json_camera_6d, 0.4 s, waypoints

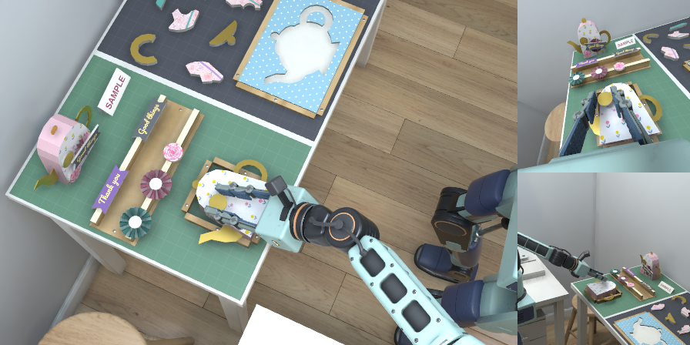R -66 53 1212, -75 -14 65, 42 -86 30, 33. Camera 1251, 0 -33 -94
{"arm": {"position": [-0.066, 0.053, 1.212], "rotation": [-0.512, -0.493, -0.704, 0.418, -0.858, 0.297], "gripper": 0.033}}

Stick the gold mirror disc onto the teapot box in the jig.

{"arm": {"position": [-0.065, 0.060, 1.232], "rotation": [-0.512, -0.493, -0.704, 0.418, -0.859, 0.297], "gripper": 0.030}}
